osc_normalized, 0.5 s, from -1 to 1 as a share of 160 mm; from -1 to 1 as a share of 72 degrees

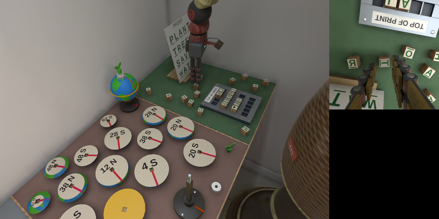R 492 -369 68, 0 0 -100, 15 99 0, 28. Base. Camera 438 338 602, 21 -66 -72, -97 -21 -8

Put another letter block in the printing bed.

[0.000, 0.006, -0.170, -0.004, -0.001, -0.001, 0.79, 0.000, 0.000, 0.000]
